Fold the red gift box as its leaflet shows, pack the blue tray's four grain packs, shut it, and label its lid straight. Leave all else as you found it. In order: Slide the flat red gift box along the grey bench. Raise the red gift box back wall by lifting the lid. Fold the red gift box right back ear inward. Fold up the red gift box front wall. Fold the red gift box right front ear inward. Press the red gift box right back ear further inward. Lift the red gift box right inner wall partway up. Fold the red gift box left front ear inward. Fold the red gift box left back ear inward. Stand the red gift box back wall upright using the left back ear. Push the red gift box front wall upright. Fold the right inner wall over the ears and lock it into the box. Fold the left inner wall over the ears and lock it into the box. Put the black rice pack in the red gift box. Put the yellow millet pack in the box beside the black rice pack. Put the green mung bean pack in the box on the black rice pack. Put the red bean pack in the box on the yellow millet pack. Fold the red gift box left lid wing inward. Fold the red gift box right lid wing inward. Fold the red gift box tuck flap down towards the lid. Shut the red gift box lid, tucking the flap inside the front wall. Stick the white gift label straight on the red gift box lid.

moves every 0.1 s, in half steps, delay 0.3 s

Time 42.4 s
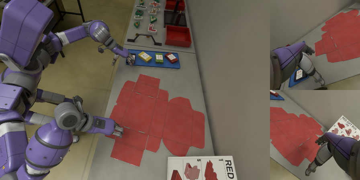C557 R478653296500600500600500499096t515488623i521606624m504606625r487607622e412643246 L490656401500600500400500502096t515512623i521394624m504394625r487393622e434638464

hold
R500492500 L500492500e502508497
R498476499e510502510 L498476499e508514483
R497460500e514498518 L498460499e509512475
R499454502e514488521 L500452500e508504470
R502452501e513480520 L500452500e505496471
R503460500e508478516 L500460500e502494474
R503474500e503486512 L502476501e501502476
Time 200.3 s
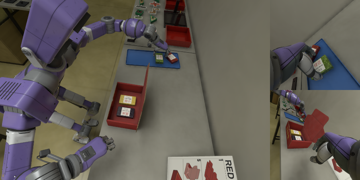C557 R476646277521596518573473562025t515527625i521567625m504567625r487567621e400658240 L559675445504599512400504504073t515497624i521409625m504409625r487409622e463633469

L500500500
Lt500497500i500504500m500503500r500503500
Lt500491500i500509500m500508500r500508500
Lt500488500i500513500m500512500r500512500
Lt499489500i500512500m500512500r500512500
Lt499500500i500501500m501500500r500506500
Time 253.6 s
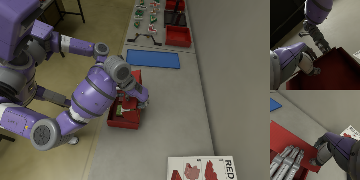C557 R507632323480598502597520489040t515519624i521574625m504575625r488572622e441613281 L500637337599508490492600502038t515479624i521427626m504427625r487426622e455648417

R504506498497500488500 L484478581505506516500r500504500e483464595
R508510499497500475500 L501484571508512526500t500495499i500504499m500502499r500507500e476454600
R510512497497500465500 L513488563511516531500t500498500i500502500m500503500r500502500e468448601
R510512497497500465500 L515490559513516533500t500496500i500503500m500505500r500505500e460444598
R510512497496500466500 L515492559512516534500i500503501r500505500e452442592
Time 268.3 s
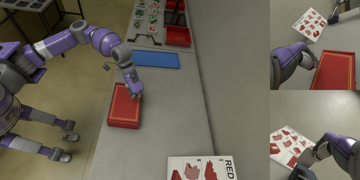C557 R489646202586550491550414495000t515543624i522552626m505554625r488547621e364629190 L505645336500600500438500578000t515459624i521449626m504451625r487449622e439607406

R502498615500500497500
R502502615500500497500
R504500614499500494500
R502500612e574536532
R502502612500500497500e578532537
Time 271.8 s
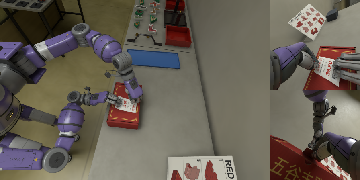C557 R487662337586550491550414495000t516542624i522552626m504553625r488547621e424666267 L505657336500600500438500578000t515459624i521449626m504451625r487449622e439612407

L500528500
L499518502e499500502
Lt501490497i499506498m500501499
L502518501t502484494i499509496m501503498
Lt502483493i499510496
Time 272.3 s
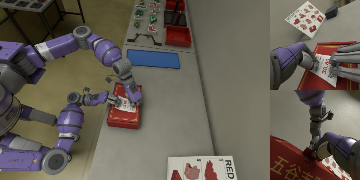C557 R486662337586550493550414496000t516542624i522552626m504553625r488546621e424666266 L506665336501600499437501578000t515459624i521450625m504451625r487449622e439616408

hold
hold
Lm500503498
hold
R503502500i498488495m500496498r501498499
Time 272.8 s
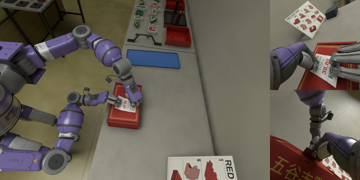C557 R486662337586550493550414496000t516542624i522552626m504552625r487546621e424666266 L506665335500600499438501578000t514458624i521451625m505451624r487449622e439616408

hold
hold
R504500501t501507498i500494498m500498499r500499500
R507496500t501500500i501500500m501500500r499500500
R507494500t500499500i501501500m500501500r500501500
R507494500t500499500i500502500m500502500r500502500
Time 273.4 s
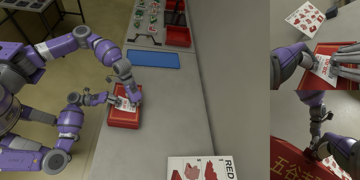C557 R486662337586550493550414496000t515542624i520552626m504552625r488546620e424666266 L506665335501600499438501578000t514458624i521451625m504451624r487449622e439616408

R507494500t500498500i500502500m500503500r500503500
R506494499t501497500i500503500m500503500r500503500
Rt501490500i500509500m500508501r500514501
R503498500t500487500i500510500m500509501r500512501
Rt500488499r500508500
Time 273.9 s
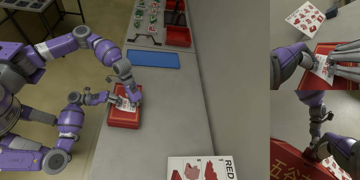C557 R488661337586550493550414496000t515539624i521554626m505555625r488548621e424665266 L506665335500600499438501578000t514458624i521451625m504451624r487449622e439616408

Rt500492499r500506500
R500502500m499501500
R492502501e502498501
R480502503t499500501
R471498505t499502501
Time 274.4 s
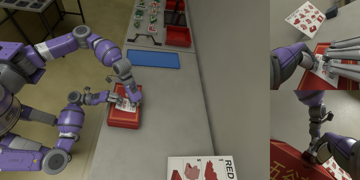C557 R488660337586550493550414496025t515525624i521565626m505564626r488562621e424665266 L506665335500600499438501578000t514458624i521451625m504451624r487449622e439616408

R464498505t498502500
R468496503501500506500t498502500 L500518503
R473494499502502514500t498502499
R482488494505504524500t499502499e504494508
R490486487504506531500t500502499e514480508 Lt503485494
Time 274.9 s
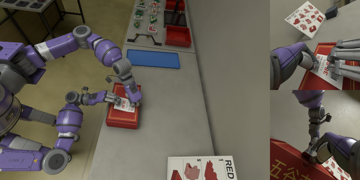C557 R484660337586550493550413496024t516525625i521565626m504565626r487565621e424666266 L506665335500600499438501578000t514458624i521451625m505451624r487449622e439616408

R499486479503508535500e520468503 L500516503
R504486475504506538500e522464497 L500512503
R508480463502500537500t501500501e518468476 L500498503
R511476450500492536500e515468454 L496484505
R513470437498482532500e508470430 L479478504
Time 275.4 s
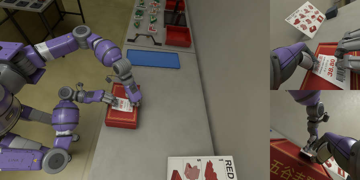C557 R480658334573567491567426491022t514528624i521565626m504565626r487565621e426663267 L506665335500600499438501578000t514457623i521451625m504451624r487449622e439616408

R515466428500476530500e499474419 L455480503
R518464423500474530500e495476418 L434490507
R518466423500474530500e493474424 L426496508
R518468423498474529500 L436504509
R518468428499474527500 L455512506
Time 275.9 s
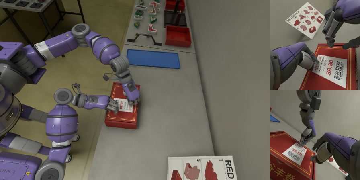C557 R482652321550587497587450500022t515528625i521565626m504565626r487565621e429655254 L501661336500600500438500578000t514457623i521450625m504451624r487449622e437614411

R515474444500480523500 L478522503t502493498i499505498m500501500
R508484463501486516500 L492528501t501499499i500501499m499500500
R503494482 L499524502m499500500
L500514500
L500504500
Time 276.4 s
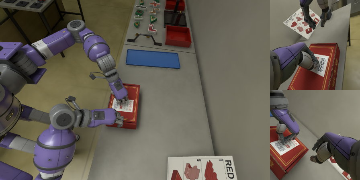C557 R485644302527596505594473520022t515528625i521565626m504565626r487565621e427648237 L487663338500600500437500578000t514457623i521450626m504451624r487449622e430615418

L499494502t501492497i500505498m501501499
L500476500t502485495i499509497m501503499
L500462500t502485494
L500472500t503485495i498510496m500504498
L500488500m500504498
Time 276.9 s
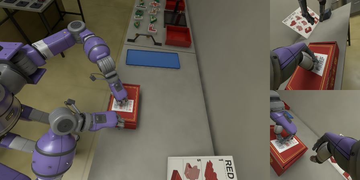C557 R486643300524597506594475523022t515528625i521565626m504565626r487565621e426647236 L487665338500600500437500578000t514458623i522450625m504451624r487449622e430615418

hold
hold
Lt502495498i500505498m500502499
Lt501500499i500502499m501500500
L500492523497496498500t501503500i500499500m500498501r500498500
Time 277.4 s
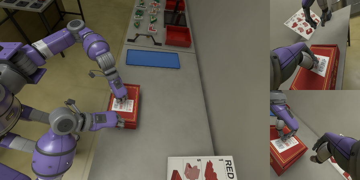C557 R486643300524597506594475523022t515528625i521565626m504565626r487565621e426647236 L487659338500600500438500578000t514456623i521449626m504451625r487449622e430614418

L498476562495488494500t501510501i500491502m500491501r500491501e452500543
L497464593492484491500t500518501i501484501m500478503r500483501e429504559
L496462603490482490500t500519501i500483501m500484500r500482500e416510557
L496464603490482490500i500485500m500488499r500489499e419514549
L498462602490482490500i499493499r500495499e423514542
L496460603490482490500e425514536
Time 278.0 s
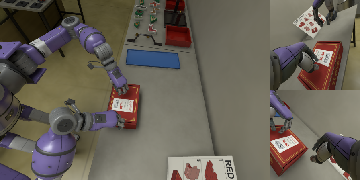C557 R485643300524597506594475523022t515528625i521565626m504565626r487565621e426647236 L487654352505600495431507572019t514470624i522438627m504435627r487436623e421614426

L496462603490482490500t501500500i499501499r500499500
L498470582493486492500
L500486543
hold
hold
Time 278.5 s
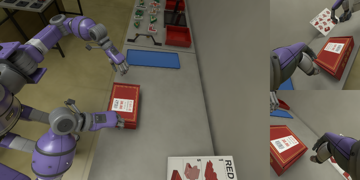C557 R486643300524597506594475523022t515528625i521565626m504565626r487565621e426647236 L486644378516598488422520559036t515479624i521428626m504428625r487428622e401618436

hold
hold
hold
hold
hold
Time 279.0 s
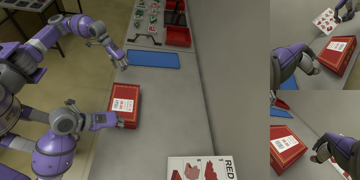C557 R486643300524597506594475523022t515528625i521565626m504565626r487565621e426647236 L486643381517598488421521558036t515479624i521428626m504428625r487428622e397619437

hold
hold
hold
hold
hold
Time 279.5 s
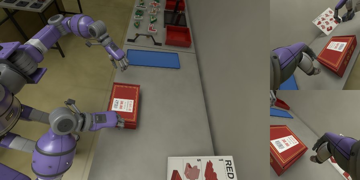C557 R486643300524597506594475523022t515528625i521565626m504565626r487565621e426647236 L486643381517598488421521558036t515479624i521428626m504428625r487428622e398619437

done
